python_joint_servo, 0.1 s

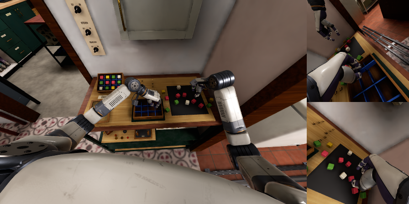R joints 32 19 -23 106 23 -90 15, 588 -155 154, 0 0 -100, 97 24 0, 21, tips 15 21 124, 16 72 125, 6 44 75, -10 40 66, -21 39 59. L joints 29 30 -37 100 68 -72 -42, 496 80 69, 4 -8 -100, -18 98 -8, 0, tips 14 -39 124, 24 -54 125, 7 -52 125, -10 -43 56, -22 -42 51. Torso joints 782. Base. Camera 122 15 643, 57 11 -81, 20 -98 0
right.servo_j([0.553, 0.337, -0.393, 1.843, 0.408, -1.570, 0.261])
right.gripper.move(0.021)
right.move_thumb(0.015, 0.021, 0.124)
right.move_index(0.016, 0.072, 0.125)
right.move_middle(0.006, 0.044, 0.075)
right.move_ring(-0.010, 0.040, 0.066)
right.move_little(-0.021, 0.039, 0.059)
left.servo_j([0.512, 0.525, -0.651, 1.746, 1.190, -1.258, -0.736])
left.gripper.move(0.000)
left.move_thumb(0.014, -0.039, 0.124)
left.move_index(0.024, -0.054, 0.125)
left.move_middle(0.007, -0.052, 0.125)
left.move_ring(-0.010, -0.043, 0.056)
left.move_little(-0.022, -0.042, 0.051)
torso.move(0.782)
base.move(0.000, 0.000, 0.000)

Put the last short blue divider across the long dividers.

right.servo_j([0.553, 0.337, -0.393, 1.844, 0.408, -1.571, 0.261])
right.move_thumb(0.015, 0.022, 0.124)
right.move_index(0.015, 0.071, 0.125)
left.servo_j([0.523, 0.515, -0.651, 1.707, 1.221, -1.273, -0.751])
left.move_thumb(0.016, -0.049, 0.121)
left.move_index(0.023, -0.050, 0.124)
left.move_middle(0.006, -0.047, 0.123)
left.move_ring(-0.010, -0.044, 0.056)
left.move_little(-0.021, -0.041, 0.052)
